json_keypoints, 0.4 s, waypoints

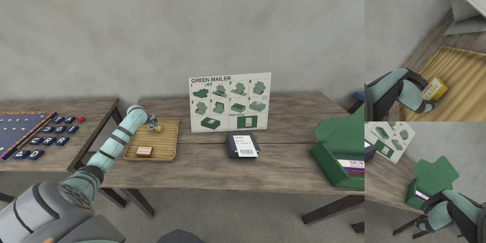R 454 -333 954, 14 -1 -99, 99 -6 14, 22, tips 13 22 104, 18 57 105, 4 57 105. L 504 497 816, 0 0 -100, -92 -40 0, 27, tips 13 -17 104, 18 -57 105, 3 -58 105. Base. Head 31 36. Camera 142 45 1358, 60 42 -68, 51 -86 -7
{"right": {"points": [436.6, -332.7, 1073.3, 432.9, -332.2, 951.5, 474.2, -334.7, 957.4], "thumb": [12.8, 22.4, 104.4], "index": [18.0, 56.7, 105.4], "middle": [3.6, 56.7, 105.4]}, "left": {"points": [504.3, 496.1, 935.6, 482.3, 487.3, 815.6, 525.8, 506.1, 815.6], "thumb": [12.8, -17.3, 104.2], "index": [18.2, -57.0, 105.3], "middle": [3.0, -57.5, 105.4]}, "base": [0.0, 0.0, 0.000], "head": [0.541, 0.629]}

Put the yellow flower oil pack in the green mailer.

{"right": {"points": [436.7, -333.4, 1072.9, 433.0, -333.2, 951.2, 474.2, -335.5, 957.1], "thumb": [12.9, 22.2, 104.4], "index": [18.0, 56.1, 105.4], "middle": [3.7, 56.9, 105.4]}, "left": {"points": [509.5, 479.6, 987.3, 494.2, 473.6, 867.3, 523.9, 486.5, 867.2], "thumb": [13.7, -28.6, 102.0], "index": [17.8, -49.2, 103.3], "middle": [3.1, -54.2, 104.3]}, "base": [-0.1, 0.2, 0.001]}
